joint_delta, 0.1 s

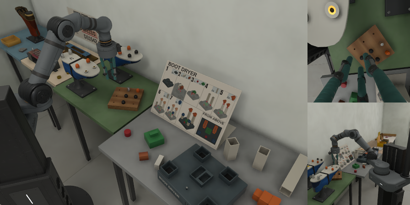R joints 96 -45 37 78 -22 77 39, 311 -488 202, -1 0 -100, 93 -36 -1, 35. Torso joints 810. Base. Camera -900 -469 992, 75 -16 -65, -24 -97 -4

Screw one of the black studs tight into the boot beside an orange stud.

R507526538544532398289500 B500500500
